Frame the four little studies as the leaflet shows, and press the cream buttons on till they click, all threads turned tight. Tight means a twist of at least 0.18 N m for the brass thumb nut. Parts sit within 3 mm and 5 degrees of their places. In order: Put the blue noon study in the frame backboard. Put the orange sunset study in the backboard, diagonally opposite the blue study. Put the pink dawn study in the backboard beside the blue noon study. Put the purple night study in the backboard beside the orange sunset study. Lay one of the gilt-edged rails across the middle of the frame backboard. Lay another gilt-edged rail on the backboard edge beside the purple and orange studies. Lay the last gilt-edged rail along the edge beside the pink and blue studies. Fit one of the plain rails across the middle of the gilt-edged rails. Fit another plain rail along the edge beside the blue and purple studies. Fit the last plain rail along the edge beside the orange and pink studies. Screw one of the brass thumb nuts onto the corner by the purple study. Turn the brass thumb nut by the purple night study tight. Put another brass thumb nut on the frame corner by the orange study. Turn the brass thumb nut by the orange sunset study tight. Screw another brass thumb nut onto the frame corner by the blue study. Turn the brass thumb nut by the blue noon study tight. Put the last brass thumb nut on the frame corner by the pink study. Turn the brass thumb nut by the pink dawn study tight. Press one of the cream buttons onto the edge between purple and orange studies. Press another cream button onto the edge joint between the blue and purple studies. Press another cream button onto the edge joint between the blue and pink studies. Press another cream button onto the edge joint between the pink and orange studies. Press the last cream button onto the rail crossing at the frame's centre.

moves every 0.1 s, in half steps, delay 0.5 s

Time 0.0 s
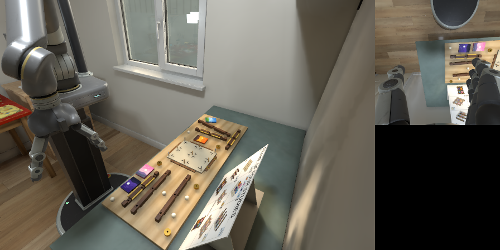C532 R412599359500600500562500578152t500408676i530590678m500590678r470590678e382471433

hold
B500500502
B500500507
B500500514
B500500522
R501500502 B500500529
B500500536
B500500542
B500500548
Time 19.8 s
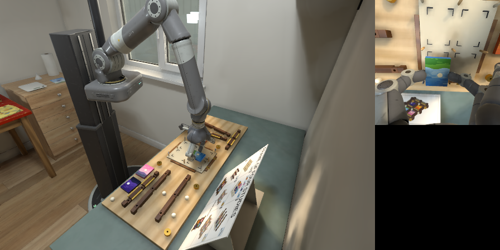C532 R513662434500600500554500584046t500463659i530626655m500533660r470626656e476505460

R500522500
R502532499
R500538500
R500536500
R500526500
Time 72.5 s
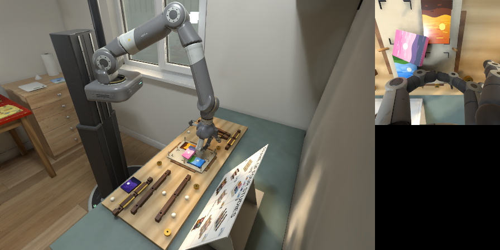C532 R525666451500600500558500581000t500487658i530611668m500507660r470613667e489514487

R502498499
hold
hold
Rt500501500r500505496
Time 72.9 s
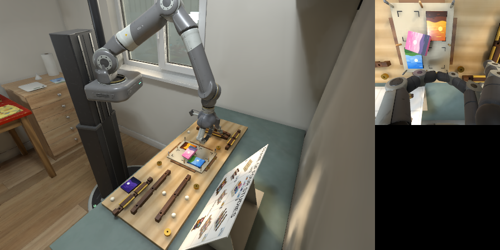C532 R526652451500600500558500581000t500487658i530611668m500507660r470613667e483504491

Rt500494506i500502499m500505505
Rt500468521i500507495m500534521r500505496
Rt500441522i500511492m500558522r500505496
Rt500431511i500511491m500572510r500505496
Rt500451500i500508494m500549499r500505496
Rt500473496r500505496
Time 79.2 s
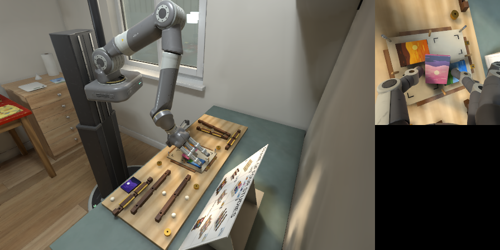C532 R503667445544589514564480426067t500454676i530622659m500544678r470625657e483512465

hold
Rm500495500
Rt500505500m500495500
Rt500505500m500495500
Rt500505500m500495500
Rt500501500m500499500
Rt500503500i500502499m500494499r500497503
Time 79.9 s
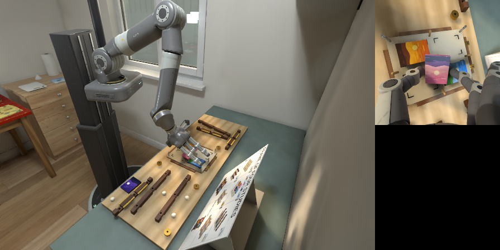C532 R503667445544589514564480426060t500457676i530622660m500540678r470625657e483512465

Rt500504499i500497502m500492498r500493506
Rt500505499i500494505m500491498r500493506
Rt500506499i500492506r500492506
Ri500492506r500492506
Ri500493505r500492506
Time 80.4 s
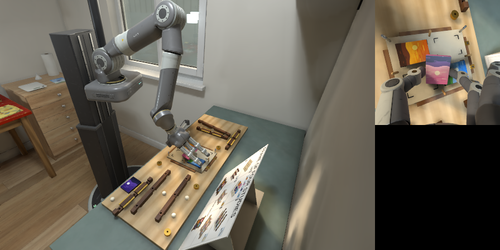C532 R503667445544589514564480426053t500460676i530621660m500537678r470625657e483512465

Ri500493505r500492505
hold
R500496500i500496502r500496502
R500490500r500495503
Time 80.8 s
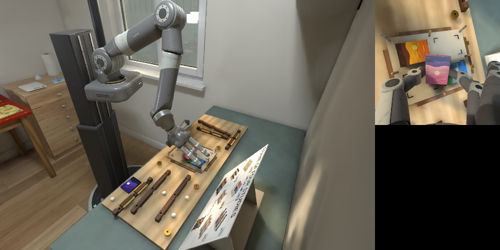C532 R503667445544589514564480426052t500461676i530617664m500536678r470617663e483512465

R500476500i500498501r500494503
R498458501i500496502
R500452500500498500500
R504458499498492501500
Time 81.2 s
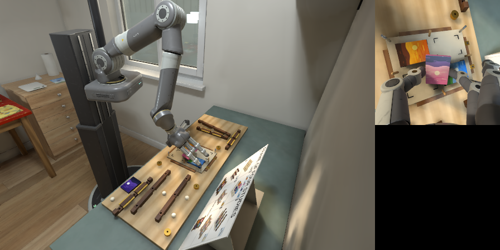C532 R503667445544589514564480426052t500461676i530608670m500536678r470607670e483513465

R510474502497480505500i500497501
R515490502497468508500
R521498503495458512500
R524498503491452514500
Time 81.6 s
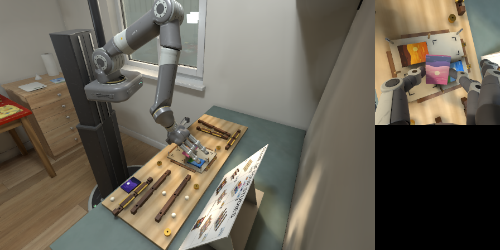C532 R503662445544589514564480426052t500461676i530605672m500536678r470601673e480507466

R525498504488446513500
R525500507488446513500
R525500507488446511500
R524500506487446509500
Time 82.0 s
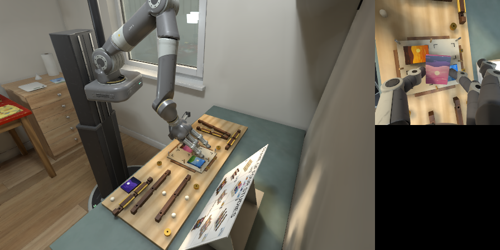C532 R505656446539590518575480436052t500461676i530600674m500536678r470600673e477501468

R524498506483446507500
R525500507483446505500
R525500510484446503500
R522500507483446502500e510506542
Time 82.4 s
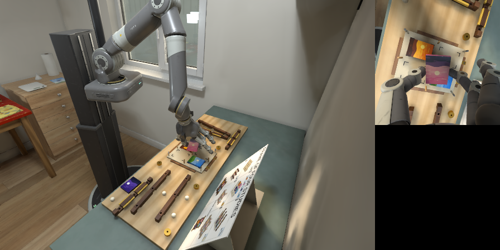C532 R510656447522595523595485472052t500461676i530600674m500536678r470600673e479502474

R522498507482444500500
R522500510482446497500
R524500509483446496500
R521500506483446496500
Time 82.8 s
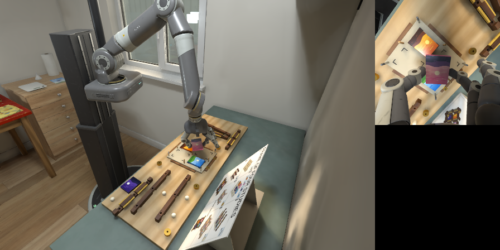C532 R515656448508598517598490515052t500461676i530600674m500536678r470600673e482504481

R519504507486454493500
R514508507489462494500
R508514503493474495500
R504516502496486498500
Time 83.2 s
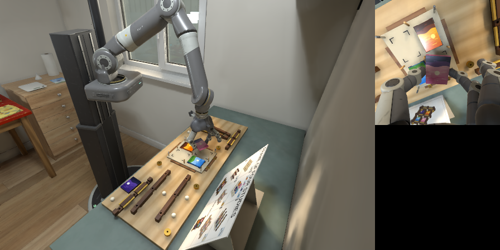C532 R520656450503600506583494555052t500461676i530600674m500536678r470600673e483505488

R503516500499494498500
R501514502
R499510498
R499506498
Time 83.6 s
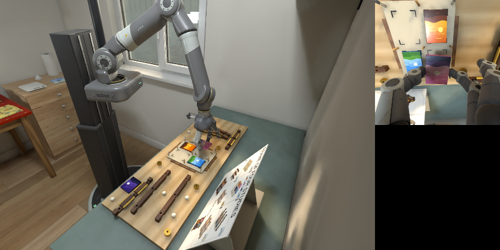C532 R524657451506600497558499581052t500461676i530600674m500536678r470600673e483504490

hold
hold
hold
hold
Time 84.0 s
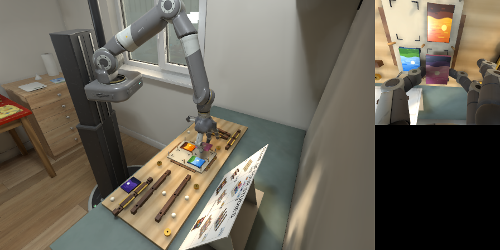C532 R525660451507600496552500585052t500461676i530600674m500536678r470600673e484506488

R500502500
R500506500
R502514499
R500520500
R500524500499500498500e510516494
R499526498e510518494
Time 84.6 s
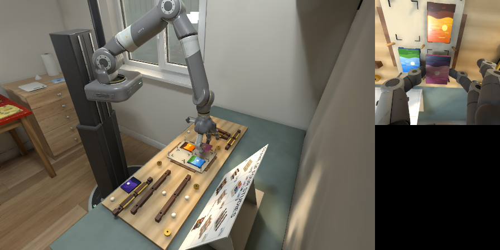C532 R525661451508600496553499585052t500461676i530600674m500536678r470600673e484506487

R499526498
R500522500
R501514502
R498508501
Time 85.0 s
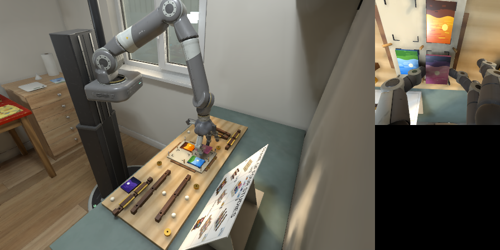C532 R525665451508600496553499585052t500461676i530600674m500536678r470600673e485508486

hold
R500506500
hold
hold
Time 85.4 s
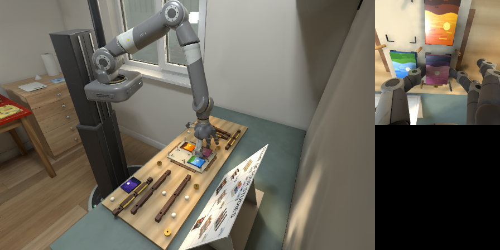C532 R525670451508600495553500585052t500461676i530600674m500536678r470600673e487512484

R498502501502500496500
R497500500499502493500
R496500501498502491500
R497500503496500490500
hold
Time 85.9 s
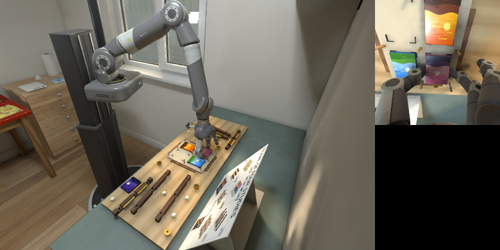C532 R525670451508600495553500585052t500461676i530600674m500536678r470600673e488512485

hold
R498502501500500500500
hold
hold
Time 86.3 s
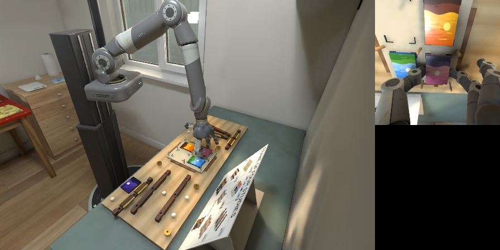C532 R524670451513599493553499585052t500461676i530600674m500536678r470600673e486511481

hold
hold
Rt500503500m500496500
Rt500501500m500499500
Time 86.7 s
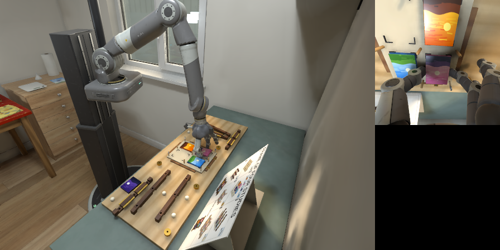C532 R524670451515599492553499585052t500461676i530600674m500536678r470600673e485509478

Rt500498500m500501500
Rt500497500m500502500
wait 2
Rt500498500
hold
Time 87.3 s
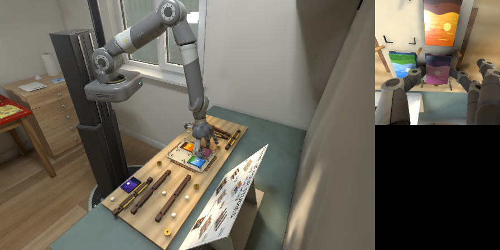C532 R524670451515599492553499585053t500461676i530600674m500537678r470600673e485509478

Rt500498500
Rt500497500
hold
hold
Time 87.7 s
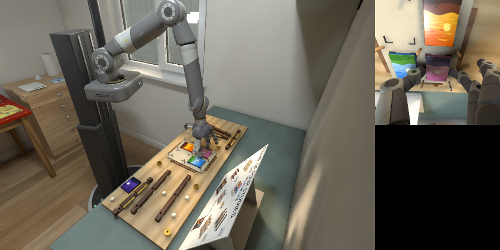C532 R524670451515599492553499585056t500460676i530600674m500539678r470600673e485509478

R500500500500500500500
R499498498498500501500t500498501
Rt500499501
R499498498498500501500
hold
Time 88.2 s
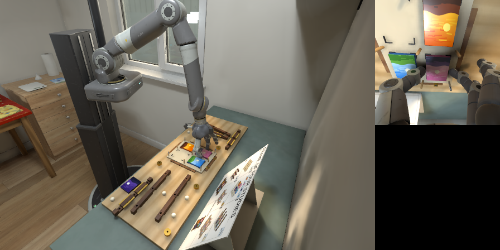C532 R524670451515599492553499585057t500458675i530600674m500539678r470600673e485509478

hold
hold
Rt500499500
R499500498
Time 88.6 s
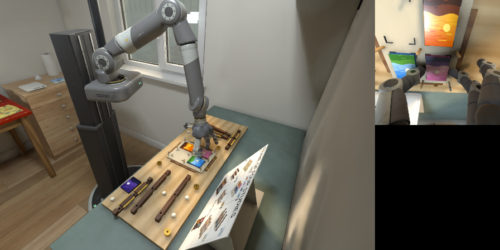C532 R524670451514599492553500585058t500457676i530600674m500539678r470600673e485509479

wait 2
R500492500
R500480500
R500458500i500506497r500506497
R500444500t500501500i500514492r500514492
R500454500i500519488r500516490
R500474500498500501500i500516489m500501500r500515489
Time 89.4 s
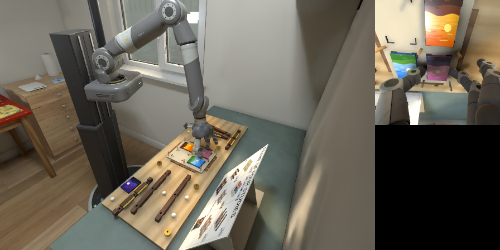C532 R524669451513599491553500585057t500458676i530600674m500539678r470600673e485509480

R500490500i500511492r500511491
Ri500506495
Rr500504496
R500500500i500502498
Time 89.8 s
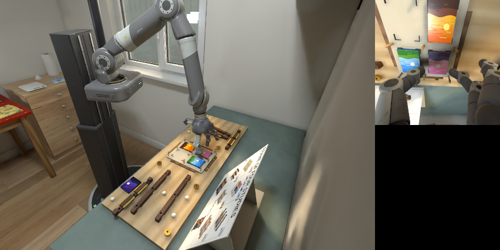C532 R524661451514599491553500585058t500458676i530606671m500539678r470607670e482503484

Rt500499500
Rt500492503m500508502
Rt500476505i500503497m500524504r500501500
Rt500460503m500540502
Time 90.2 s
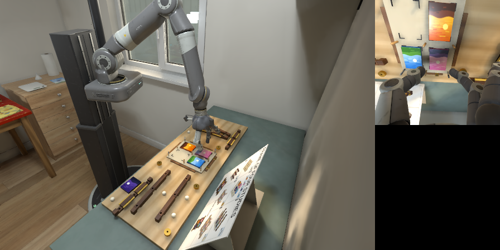C532 R524658451513599491553501585058t500458676i530623659m500539678r470622659e481501487

Rt500458497m500539498
Rt500473496m500528496
Rt500485496i500504496
Rt500491497m500505498
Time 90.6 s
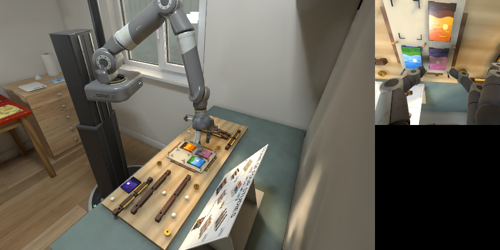C532 R524658451513599491553501585061t500457677i530622659m500541679r470624657e481501487

Rt500495498
R500498500t500503499i500503498m500496499
R496490498t500512500m500488500
R491484492m500489500
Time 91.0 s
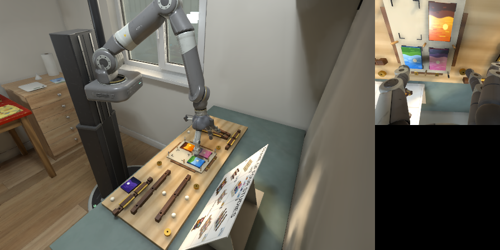C532 R524658451513599491553501585148t500414679i530622659m500586680r470625657e481501487

R477486483503500500500t500510499m500489500
R462494472t500508499m500489499e483484459
R443500460506502500500t500507499m500489499e477484440
R434500452507502502500t500506500m500489500e469484426
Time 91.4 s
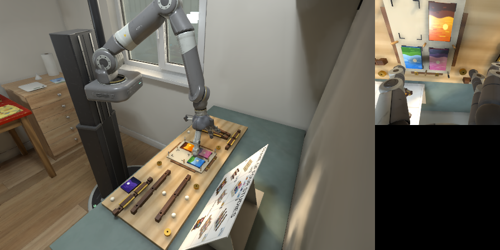C532 R524657451513599491553501585152t500409676i530623659m500589678r470625657e481501487

R427500447507502502500t500507500m500488500e463484418
R423500446507502502500t500507500m500487500
R423500446506502500500t500508500m500488500
R424500447504502502500t500509500m500489500
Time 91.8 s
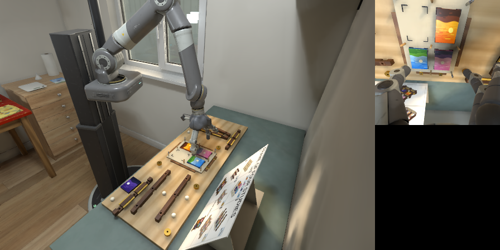C532 R519655447513599492553500585128t500422676i530625657m500573678r470625657e478498483

R424500447505502503500t500509500m500495500
R424500447507502502500t500510500m500496500
R424500447507502502500t500510499
R423500446507502502500t500510499
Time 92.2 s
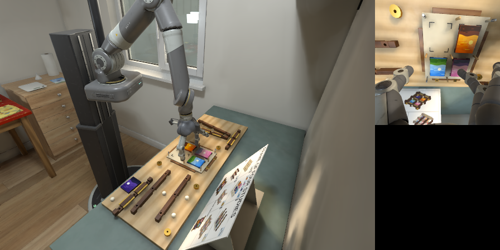C532 R503655436512599496554496584105t500430676i530625657m500558678r470625657e470495465

R424500447507502502500t500499500m500495500
R424500447505502503500t500508500i500495504m500483498r500497503
R423502446505502503500t500502500i500500501m500498500r500499500e446504451
R424502447507502502500t500510500i500497503m500492499r500498502e439506449
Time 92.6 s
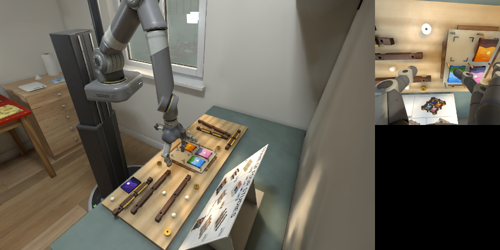C532 R486655425511599500555494583087t500439676i530625657m500549678r470625657e459493450

R424504447t500502500i500503498m500510501r500502498e439510452
R429506450504500502500e447512458
R440510459504502502500e457516463
R452512467504502502500m500503500r500503497e465516469
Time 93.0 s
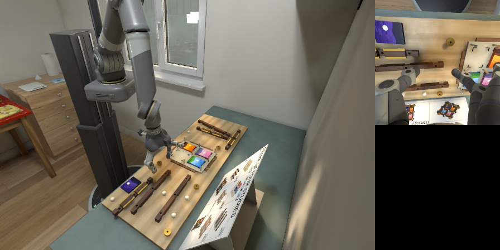C532 R469655413510599505556490582073t500446676i530624658m500542678r470624657e449493439

R472510480e477512480
R486508491
hold
R500502500
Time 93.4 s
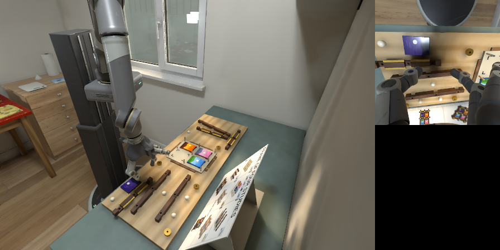C532 R453656401509599509557487581070t500451676i530625657m500544678r470623659e435495428

hold
hold
hold
R504504499
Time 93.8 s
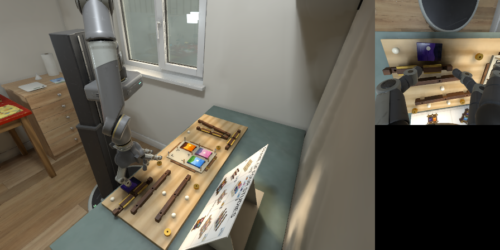C532 R446658396508599511558486581073t500451676i530625657m500547678r470622659e430498423

R506510498
R505522496
R502532499
R500538500
R500536500500500500500
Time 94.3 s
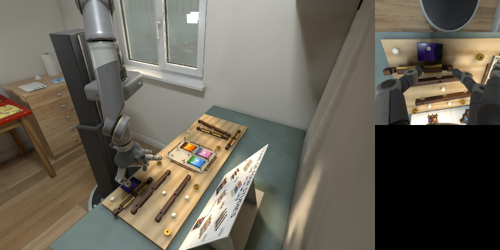C532 R446659396508599511558486581073t500451676i530625657m500547678r470622659e430498423

R500524500
R498512501
R500504500
hold
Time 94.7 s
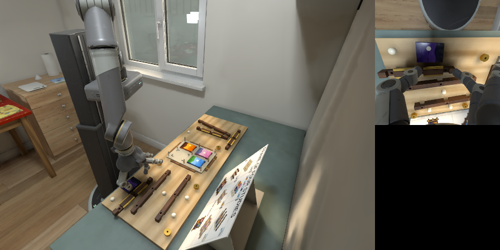C532 R447664396508599511558486581073t500451676i530625657m500547678r470622659e431502420

Rt500498500
R500502500
hold
hold
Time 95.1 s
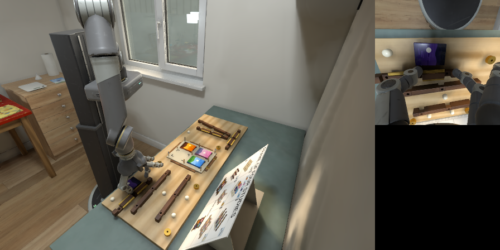C532 R447669396508599511558486580073t500451676i530625657m500547678r470622659e431506417

R503500497
R508500493t500498501
R515502490
R518502490t500498501
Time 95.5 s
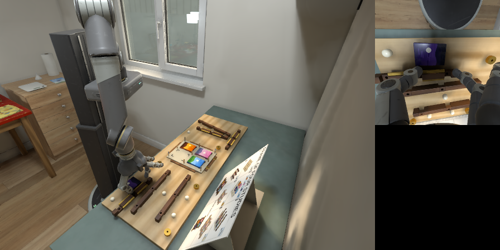C532 R447669396508599511558487580073t500451676i530625657m500547678r470622659e431506417

R516502491
R510500494
R503498497t500499500
R498494501
